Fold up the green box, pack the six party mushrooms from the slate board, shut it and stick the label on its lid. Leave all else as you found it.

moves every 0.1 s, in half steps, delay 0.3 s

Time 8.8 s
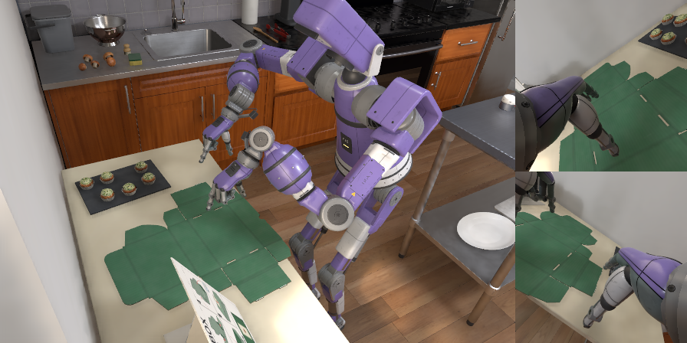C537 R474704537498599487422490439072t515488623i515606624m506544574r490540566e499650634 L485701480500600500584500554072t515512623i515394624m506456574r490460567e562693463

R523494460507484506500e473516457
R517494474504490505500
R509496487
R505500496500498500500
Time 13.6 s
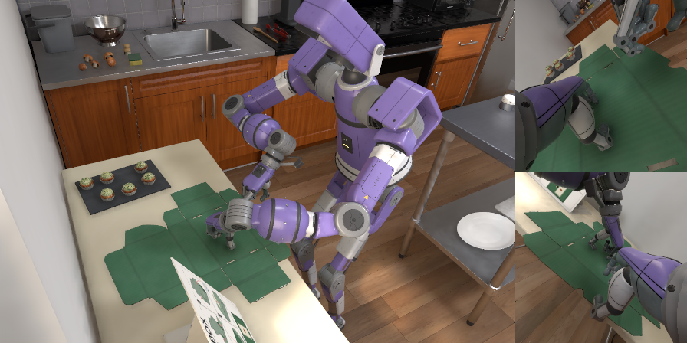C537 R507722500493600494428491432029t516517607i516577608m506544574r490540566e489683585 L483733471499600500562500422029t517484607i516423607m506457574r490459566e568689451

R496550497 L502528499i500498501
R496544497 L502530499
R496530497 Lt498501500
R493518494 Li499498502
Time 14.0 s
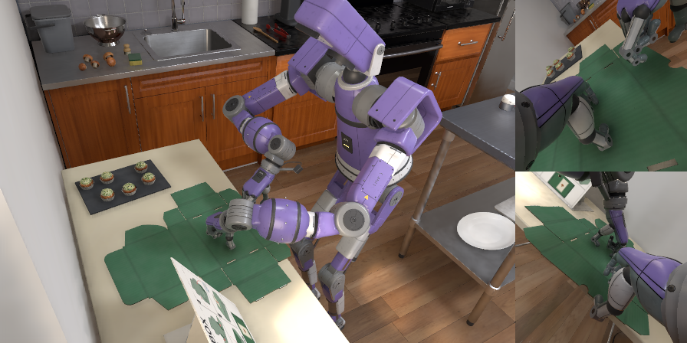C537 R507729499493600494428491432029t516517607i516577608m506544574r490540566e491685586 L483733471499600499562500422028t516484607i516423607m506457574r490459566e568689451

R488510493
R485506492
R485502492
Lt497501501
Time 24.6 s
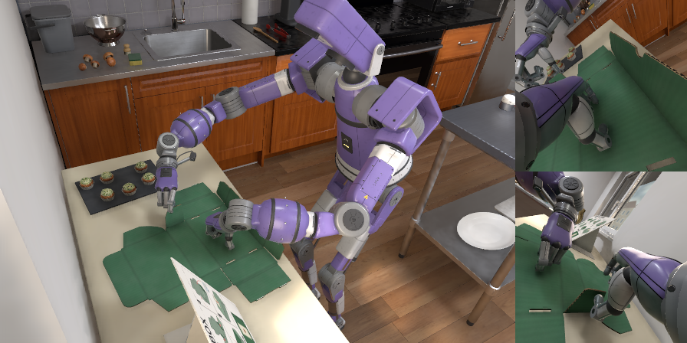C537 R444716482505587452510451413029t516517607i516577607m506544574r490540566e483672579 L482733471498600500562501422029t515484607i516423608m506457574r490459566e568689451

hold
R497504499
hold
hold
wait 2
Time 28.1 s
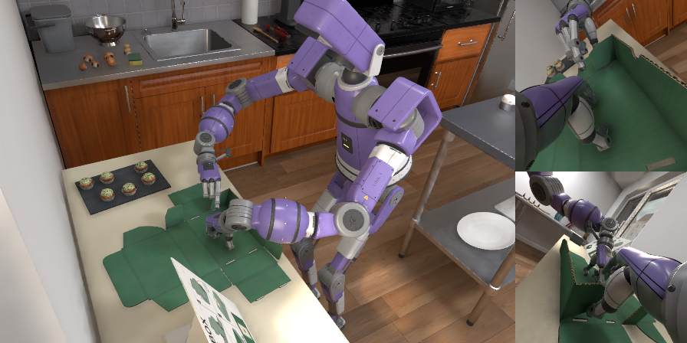C537 R478719494512582444518443420051t514502624i515591625m506544574r490540566e491677606 L482733471498600500562501422029t515483607i516422607m506457574r490459566e568689451

R531502505t502502500
R515504504
hold
R493502499t503500500
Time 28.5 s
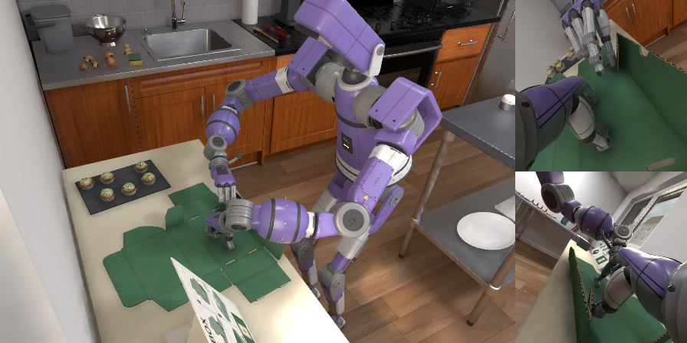C537 R490719492513582444521443421049t514504624i515591625m506544574r490540566e491677607 L482733471498600500562501422029t515484607i516423608m506457574r490459566e568689451

R465502497501504497500e497496493
R437502497499508498500t503499500e495498489
R421502511500510500500t501498500
R428504530500510500500t500498500
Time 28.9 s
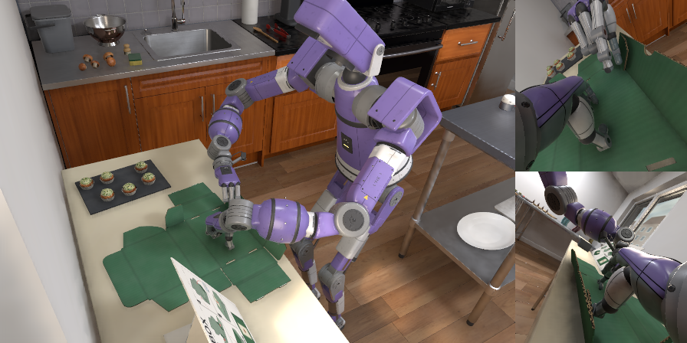C537 R490719492514582444521443421048t515505624i515591625m506544574r490540566e491677607 L482733471498600500562501422029t515484607i516423608m506457574r490459566e568689451

R439500553500510500500t499499500 Li499500501
R457502563500510500500
R478502542 Lt498501501
R490502516
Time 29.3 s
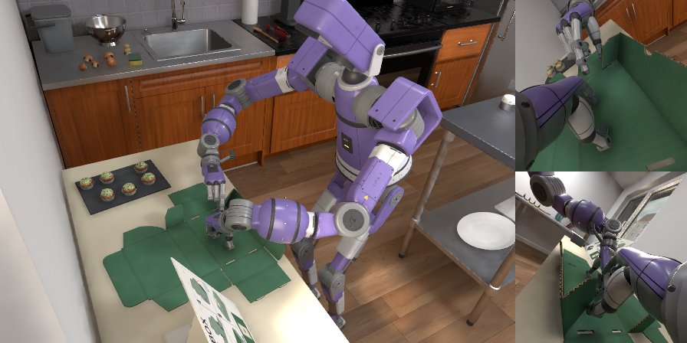C537 R476719496510582443515443420049t516503624i515591625m506544574r490540566e492676609 L482733471498600500562501422029t515484607i516423608m506457574r490459566e568689451

hold
hold
hold
hold
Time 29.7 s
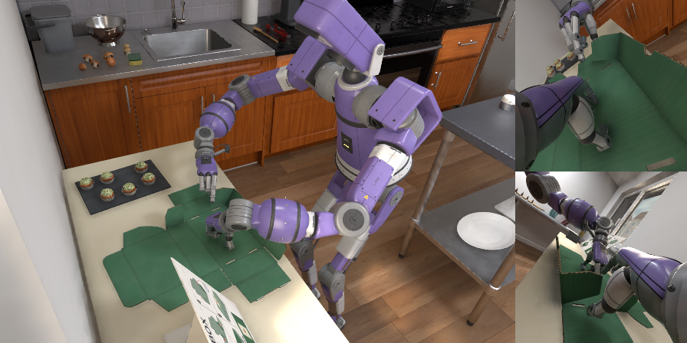C537 R472719503508582443512443419049t515503624i515591625m506544574r490540566e493676613 L482733471498600499563501422029t515483607i516422607m506457574r490459566e568689451

hold
hold
Lt498501502
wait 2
R474486530502500499500t500503497i500494492
R453472560504498500500t500508490i501488483e499464531
R445478566512496503500t500512483i501489484
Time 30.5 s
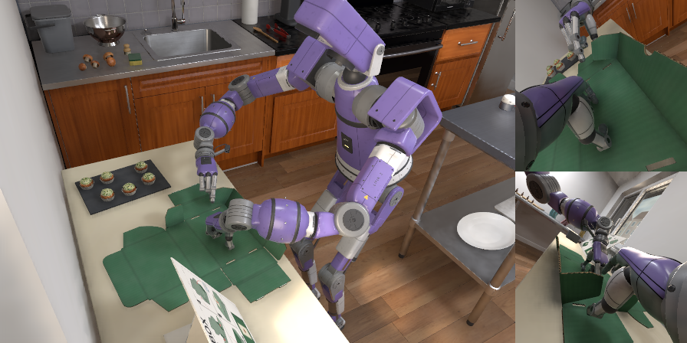C537 R472719503508582443512443419049t515503624i515591625m506544574r490540566e493676613 L482733471499600499563500422029t515483607i516422607m506457574r490459566e568689451

R448496553522492505500t500507488i500498492
R452516538529488506500t500503492i500499497
R454524533532486507500t499500500i500499499
R455530530535484508500t500503500i501495498m500500498r500500498
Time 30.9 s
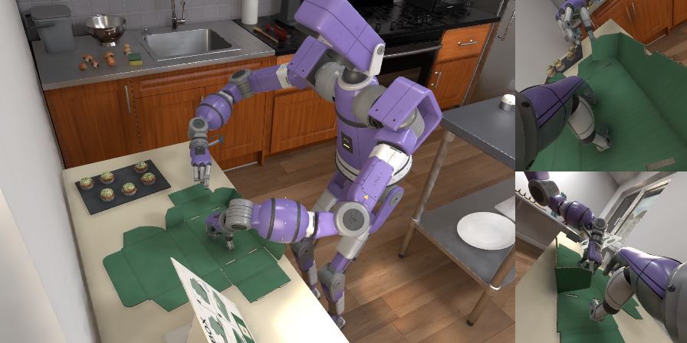C537 R464715514508585448515448416032t516514612i516578609m506544574r490540566e492669618 L482733471498600499563500422029t515483607i516422607m506457574r490459566e568689452

R455532530536484510500t500501499i500499499m500499500r500499500
R459534526535486508500t500504498i500498500m500500499r500500499
R463536524533488509500t501500499i500502501m500500501r500500501
R476548514526492508500t500499499 Li499501502
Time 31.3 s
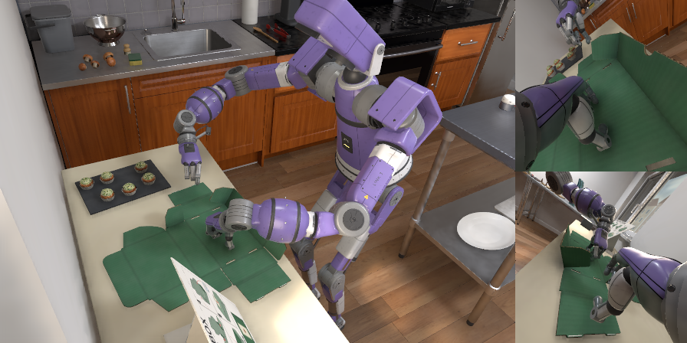C537 R455720522507595469526468409029t515516609i516576607m506544573r490540565e487666611 L482733471499600499563500422029t515483607i516422607m506457574r490459566e568689452

R488556503518496505500e491506471
R498548496510498502500
R499528494
R502516490
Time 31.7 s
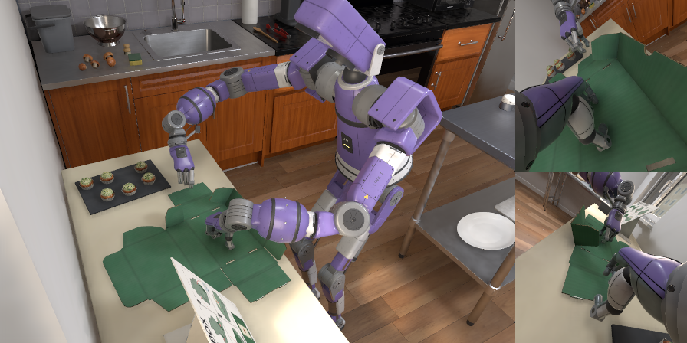C537 R449729527504599489534489407029t516517607i516577608m506543574r490540566e485666604 L482733471498600499563500422029t515483607i516422607m506457574r490459566e568689452

R506510488
R507508486
R507506488
R504504489t501500500 Li500501502
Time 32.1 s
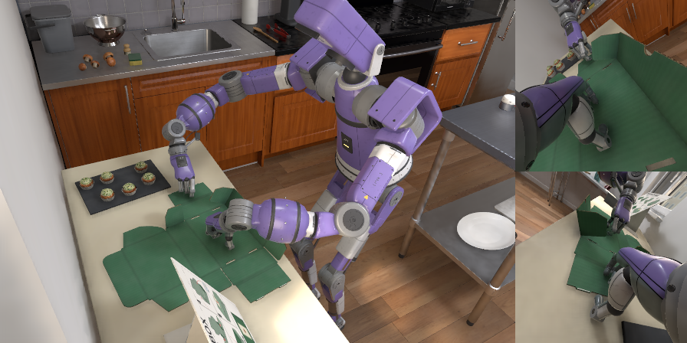C537 R450733526503600492535492407029t516517607i516577608m506543574r490540566e484667602 L482733471498600499563501422029t515484607i516423607m506457574r490459566e568689451

R503502492496500497500
R502500495483500492500
R501496497470500488500
R501490497465500486500
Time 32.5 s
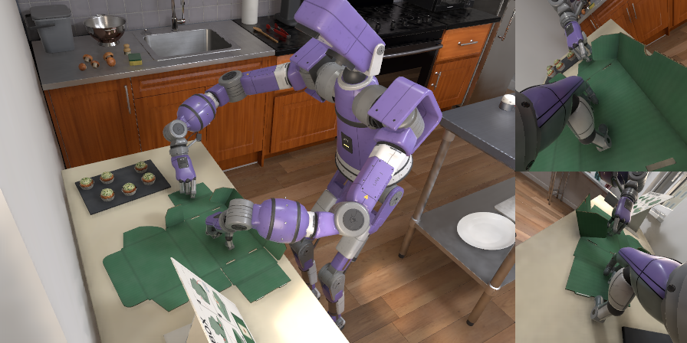C537 R451733525502600493535492407030t515515607i516577608m506543574r490540566e484667602 L482733471498600499563501422029t515484607i516423608m506457574r490459566e568689451

R501486497462500485500t502503499
R500480496462500485500
R502474495462500485500
R506470488467500487500 Lt498500502
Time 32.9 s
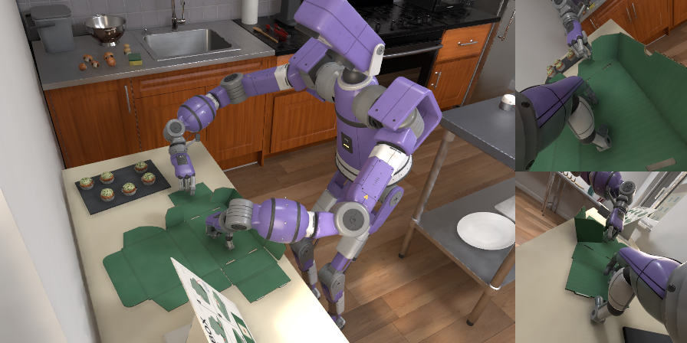C537 R451731525509596474534472410031t515515607i516577608m506543574r490540566e487671604 L482733471498600499563501422029t515484607i516423608m506457574r490459566e568689451

R509470482475500490500t502504499
R513472476483500492500t502504499e503500505 Li499500502
R515478475
R507498486516500506500
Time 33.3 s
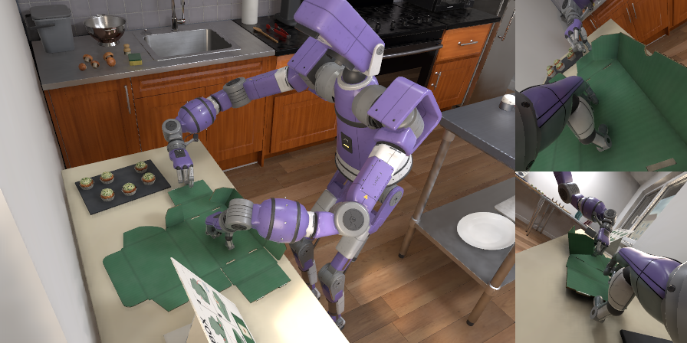C537 R451725525517586452530449419030t516515607i516577608m506543574r490540566e489675605 L482733471498600499563500422029t515484607i516423608m506457574r490459566e568689451

R494524501542500513500
R488542508552500517500 Li500499501
R487550510551500518500
R492548506541500516500t501500500
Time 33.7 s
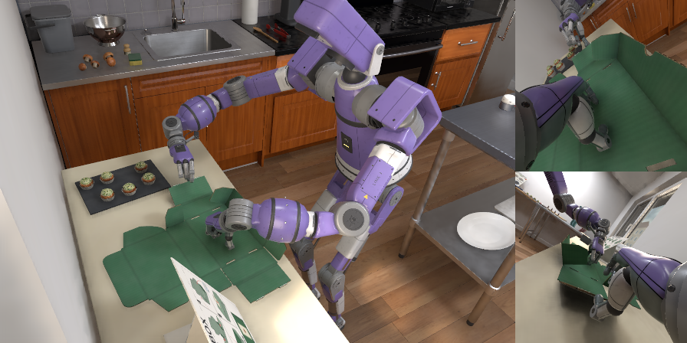C537 R452722524516588456531453417028t516518606i516577608m506543574r490540566e487671606 L482733471498600499563501422029t515484607i516423608m506457574r490459566e568689451

R496540500530500512500t499498501
R501526493519500507500
R501512488
R503506492t499499500
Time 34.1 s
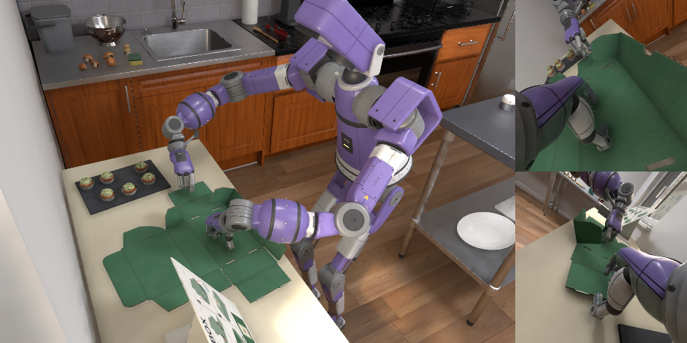C537 R450731527505599486535486407027t518519606i516577608m506543574r490540566e485668603 L482733470498600499563500422029t515483607i516422607m506457574r490459566e568689451

hold
hold
Ri499501500
hold
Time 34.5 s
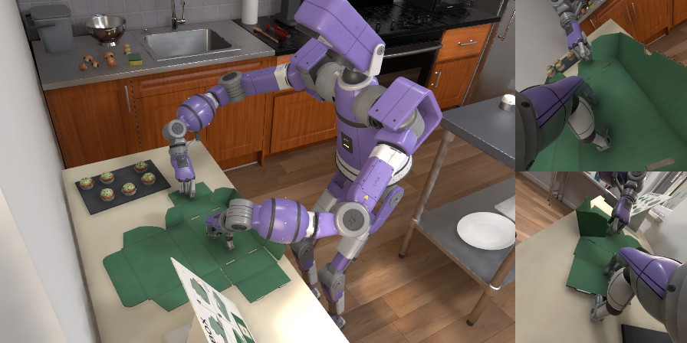C537 R450733526503600492535492407029t516517607i516577608m506543574r490540566e485667602 L482733471499600499563500422029t515483607i516422607m506457574r490459566e568689451

R500506496
R503506492497500499500
R503500492486500493500 Li500501502
R502494495472500487500e510514511
R501488497465500486500
R501484497465500486500i500499500
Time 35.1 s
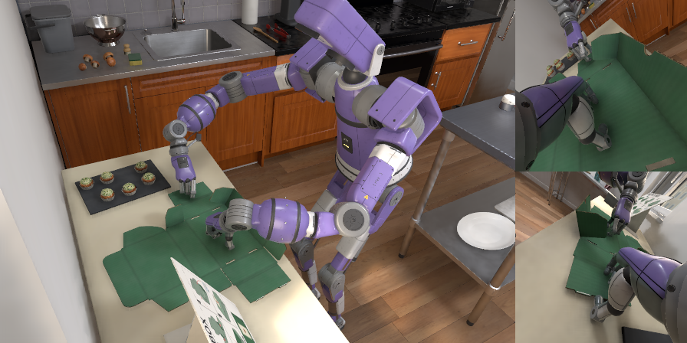C537 R451733525503599489535489407030t515515607i516578608m506543574r490540566e485668602 L482733471499600499563500422029t515483607i516422607m506457574r490459566e568689451

R500476496465500488500t501502499
R502472495467500487500t502502499
R503468492470500488500
R506468488473500490500 Li500500502
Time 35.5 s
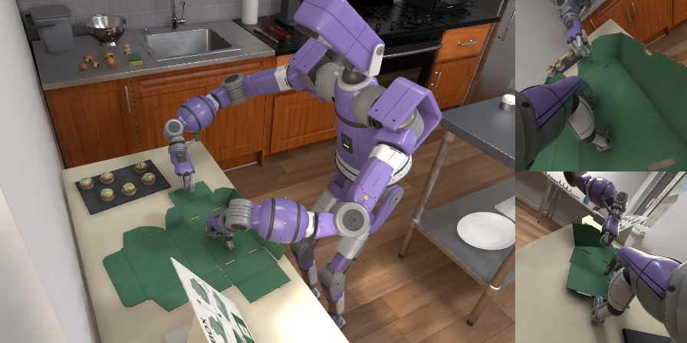C537 R451729524512593466533464413030t515515607i516577608m506543574r490540566e487672605 L482733471499600499563500422029t515484607i516423607m506457574r490459566e568689451

R508470485480500492500
R511468481486500493500
R512468479491500495500
R515468475494500496500 Lt499499502
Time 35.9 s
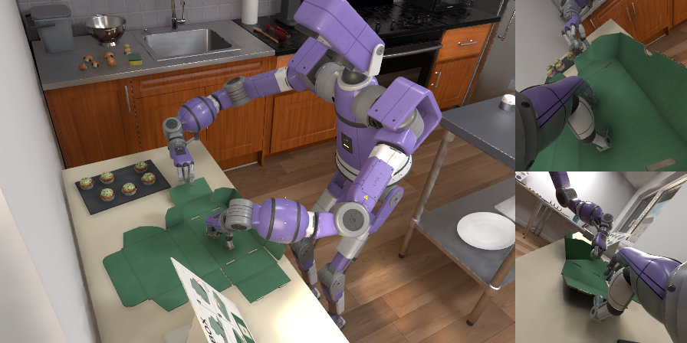C537 R452722523518585451530447420029t516517607i516577608m506543574r490540566e489674606 L482733471498600499563500422029t515484607i516423607m506457574r490459566e568689451

R517466470t501501500e496486506
R518466467500500500500
R520466464t501500500
R524468462
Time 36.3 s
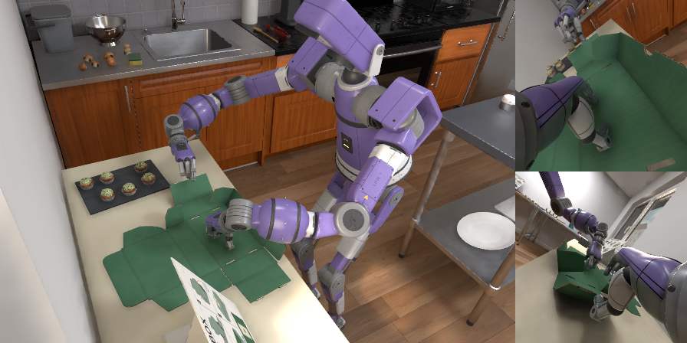C537 R455715519520583447529444422028t516517606i516577608m506543574r490540566e489672608 L482733471498600499563501422029t515484607i516423608m506457574r490459566e568689451

R528470456502500499500
R531474448503500501500
R533482444503500501500t499500500
R537488443504500500500e489492481
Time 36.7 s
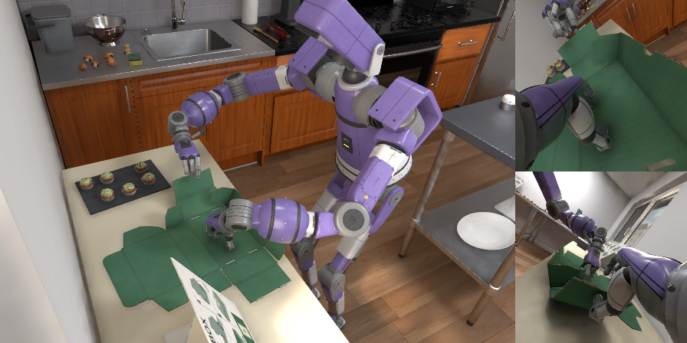C537 R460708511519583448529445422028t517517607i516577608m506543574r490540566e488670608 L482733471498600499563501422029t515484607i516423608m506457574r490459566e568689451

R538494440507500501500
R536506441508500503500t499500500
R533514444508500503500
R525514455508500503500
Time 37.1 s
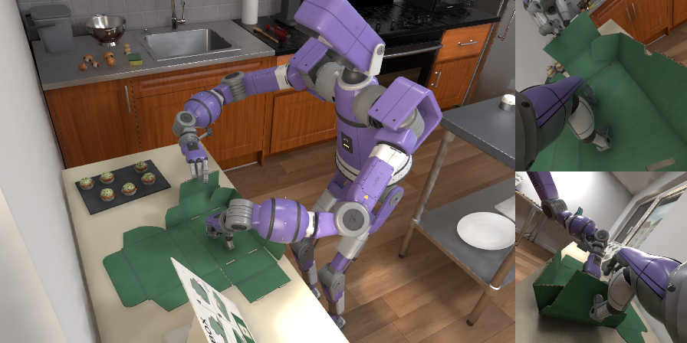C537 R468704500518586451530448420029t516517607i516577608m506544574r490540566e485668604 L482733471498600499563501422029t515484607i516423608m506457574r490459566e568689451

R513510472t500499500 Li500500502
R501506493
R480498523
R461492549e504486531
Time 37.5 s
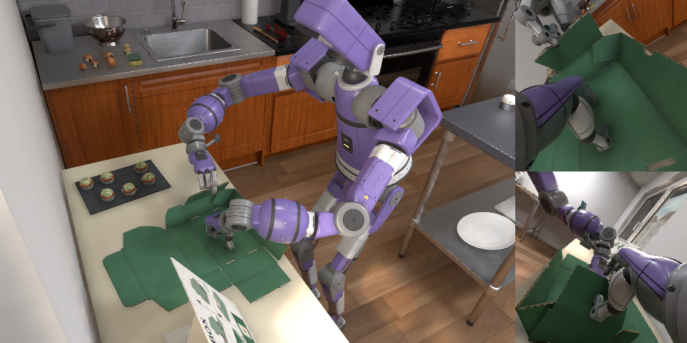C537 R474706491516588456531453417029t516517607i516577608m506544574r490540566e484668598 L482733471498600500563501422029t515483607i516423608m506457574r490459566e568689451

R448490569e505482539
R443492576
R443490576504500500500
R446486572508500503500
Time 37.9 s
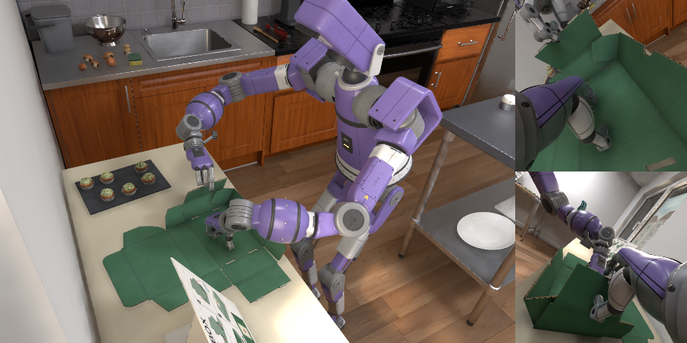C537 R468704500516588456531453417029t516516607i516577608m506544574r490540566e485666604 L482733471498600500563501422029t515483607i516423608m506457574r490459566e568689451

R456474556511500504500
R468468540510500502500
R482478518507500501500
Li500500501
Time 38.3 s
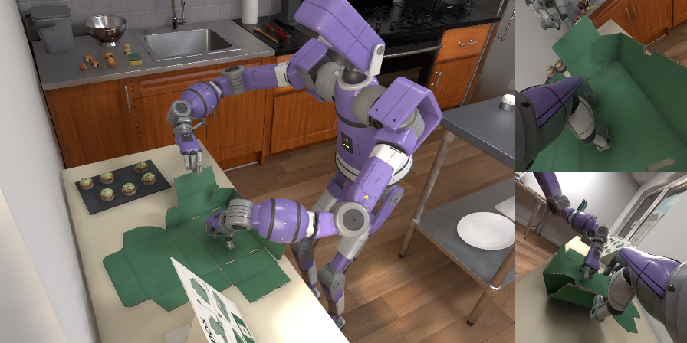C537 R458701515515590459531457415029t516516607i516577608m506544574r490540566e486662610 L482733471498600500563501422029t515483607i516423608m506457574r490459566e568689451

R497502499
hold
hold
hold
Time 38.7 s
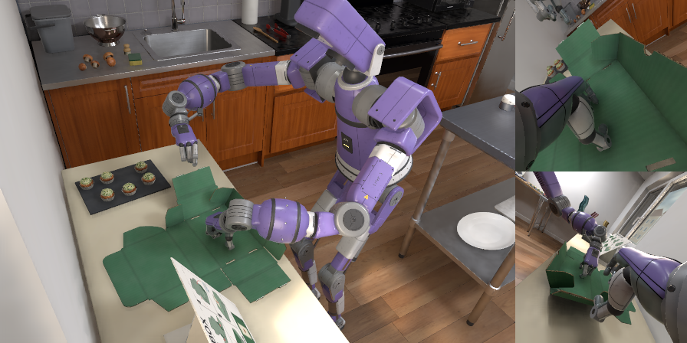C537 R456698517514591462532460414029t516516607i516577608m506544574r490540566e485660611 L482733470499600499563500422029t515483607i516422607m506457574r490459566e568689451

hold
Li500500502
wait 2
Rt501500501i500501502m500500501
Rt502496508i500507510m499501512r500499505
Rt503487515i502518516m498511532r499502526
Rt499477515i503523513m498539546r498528551
Rt497478508i504516506m498559537r498557549
Rt498485501i504507501m500551517r499558528
Rt499493499i502503500m500523502r499540505
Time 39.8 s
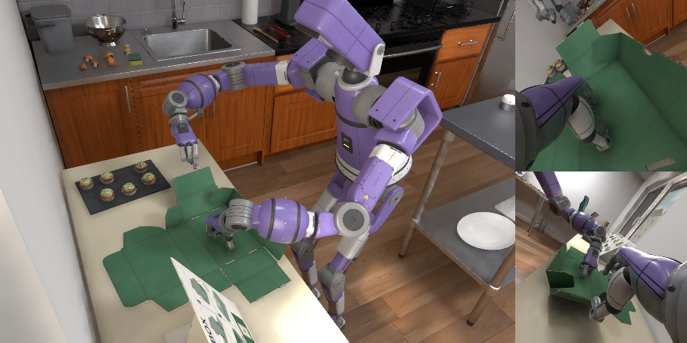C537 R456698517514591462532460414047t518508619i516591622m505548598r490539583e485660611 L482733471498600499563500422029t515483607i516422607m506457574r490459566e568689451

Ri501503499m500509499r500518498
hold
Li500501502
Ri500501500
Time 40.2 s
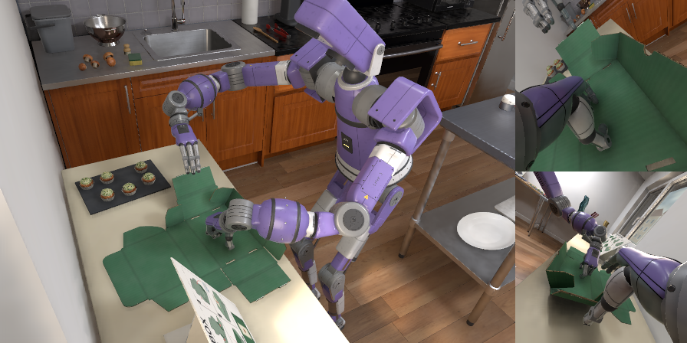C537 R456698517514591462532460414096t515488623i521604625m504603625r488602623e485660611 L482733471498600499563500422029t515483607i516422607m506457574r490459566e568689451

R504500489505506502500t500505501i500490501m500493500r500495500 L504520498
R518496472514518502500t500511501i500483501m500487500r500489500e497476508 L505502496
R529494458521526503500t500513501i500485501m500487500r500489500 L506474484
R535492452522530505500t500513500i500488500m500488500r500489500 L507442468502498499500t498501501
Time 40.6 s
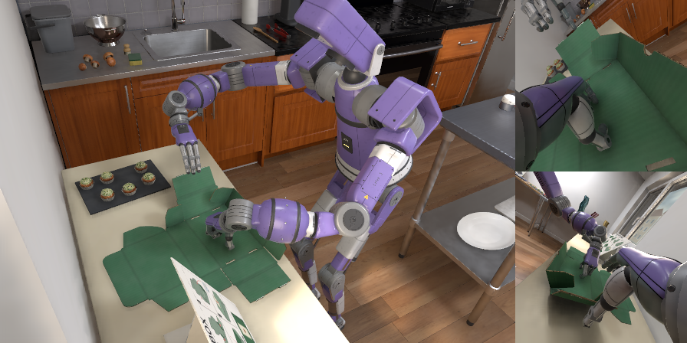C537 R456698517514592462531460414096t515488623i521606624m504606625r488606622e485660611 L482733471498600499563501422029t515483607i516423607m506457574r490459566e568689451

R539494453522530505500t500513500i500494500m500488500r500489500 L506434446503492501500t501501501
R542500449522528505500t500506500i500495500m500495500r500490500 L505454427504484503500t502497499i500503498m500500498r500500498
R545512441523528502500t500505500m500495500r500496500 L503482408504478505500t503493498i501507497m500500497r500500497
R549528430522526500500t500505500i500496500m500499500r500497500 L500498398505472506500t502492497i501507497m500500497r500500497
